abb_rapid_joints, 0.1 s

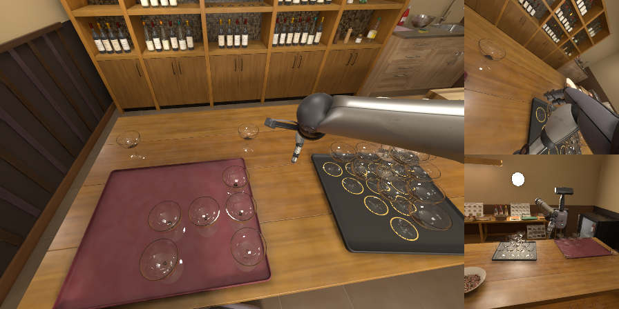R joints 150 32 38 109 -86 -61 85, 523 -136 1141, 1 -2 -100, 93 -38 1, 81, tips 13 -19 99, 17 96 101, 3 97 101, -11 98 97. Torso joints 826. Base. Camera 130 9 1500, 68 9 -72, 13 -99 0
MoveAbsJ [149.6,31.7,37.7,108.8,-86.2,-60.6,84.8], vmax, fine, tool0;
g_MoveTo 80.6;
Set_thumb [12.7,-18.7,98.8];
Set_index [17.5,96.1,101.1];
Set_middle [3.2,97.4,100.9];
Set_ring [-10.6,98.2,97.3];
Set_torso [826.0];
Set_base [0.0,0.0,0.0];

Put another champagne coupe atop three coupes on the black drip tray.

MoveAbsJ [147.9,27.9,43.6,113.6,-86.7,-56.4,83.9], vmax, fine, tool0;
Set_thumb [12.8,-18.9,98.7];
Set_index [17.8,98.6,98.6];
Set_middle [3.2,98.2,100.1];
Set_ring [-11.1,98.2,97.2];
